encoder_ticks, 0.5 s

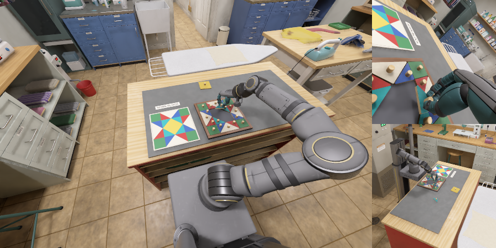R joints 108 49 91 111 -27 44 -40, 435 -171 75, 3 0 -100, 89 45 3, 7, tips 13 30 104, 18 50 105, 3 50 105. Torso joints 492. Base. Head -14 54. Camera 9 140 574, 56 -14 -81, -25 -97 0
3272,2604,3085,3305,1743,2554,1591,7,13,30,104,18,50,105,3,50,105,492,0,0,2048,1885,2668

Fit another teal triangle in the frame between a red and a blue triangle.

3352,2748,3130,3264,1727,2785,1346,0,13,33,103,18,48,105,3,50,104,492,0,0,2048,1885,2667
